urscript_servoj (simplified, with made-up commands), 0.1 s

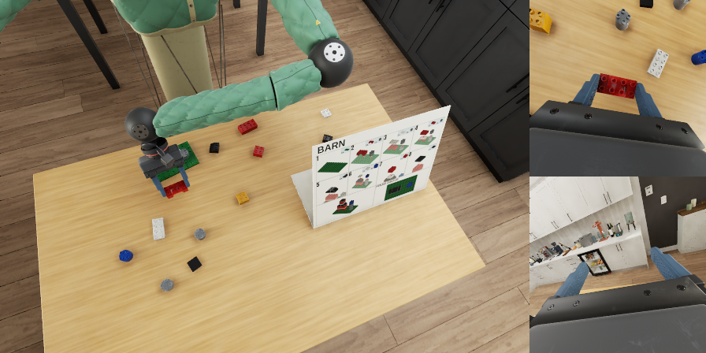R joints 56 57 -9 131 46 -76 -136, 688 -381 677, 99 15 -7, 14 -98 -14, 110. L joints 78 10 -101 107 -137 90 107, 668 -191 65, 54 3 -84, 7 -100 0, 62. Torso joints 678. Camera 1038 -110 857, -35 21 -91, 39 92 6
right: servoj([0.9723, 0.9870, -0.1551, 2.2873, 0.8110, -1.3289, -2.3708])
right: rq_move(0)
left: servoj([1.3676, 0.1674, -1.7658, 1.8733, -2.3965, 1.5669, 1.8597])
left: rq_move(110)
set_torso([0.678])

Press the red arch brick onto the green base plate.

right: servoj([0.9697, 0.9867, -0.1552, 2.2880, 0.8092, -1.3277, -2.3704])
left: servoj([1.3512, 0.1234, -1.7743, 1.9409, -2.3957, 1.6636, 1.9717])
left: rq_move(135)
set_torso([0.679])
